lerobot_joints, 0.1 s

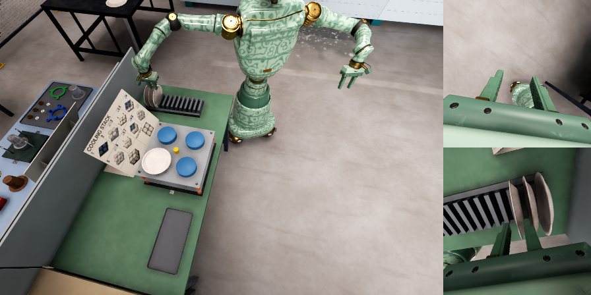R joints 71 111 -94 66 135 -87 1, 129 -757 160, -8 4 -100, -40 -92 -1, 24. L joints 60 70 -48 113 111 -104 67, 469 351 217, 24 -11 -96, -8 -99 9, 50. Torso joints 340. Base. Camera 1190 -544 1127, -48 10 -87, 23 97 -2
{"right_j1.pos": 70.6, "right_j2.pos": 110.9, "right_j3.pos": -93.5, "right_j4.pos": 66.3, "right_j5.pos": 134.7, "right_j6.pos": -87.4, "right_j7.pos": 0.8, "right_grip.pos": 22, "left_j1.pos": 60.1, "left_j2.pos": 69.6, "left_j3.pos": -47.9, "left_j4.pos": 113.2, "left_j5.pos": 110.7, "left_j6.pos": -104.3, "left_j7.pos": 67.1, "left_grip.pos": 46, "t1.pos": 339.7, "forward.pos": 0.0, "left.pos": 0.0, "turn_left.pos": 0.0}

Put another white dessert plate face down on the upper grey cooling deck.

{"right_j1.pos": 70.9, "right_j2.pos": 110.5, "right_j3.pos": -95.3, "right_j4.pos": 66.3, "right_j5.pos": 134.5, "right_j6.pos": -85.4, "right_j7.pos": -0.1, "right_grip.pos": 22, "left_j1.pos": 60.1, "left_j2.pos": 69.6, "left_j3.pos": -47.9, "left_j4.pos": 113.2, "left_j5.pos": 110.6, "left_j6.pos": -104.2, "left_j7.pos": 67.1, "left_grip.pos": 46, "t1.pos": 339.7, "forward.pos": 0.0, "left.pos": 0.0, "turn_left.pos": 0.0}
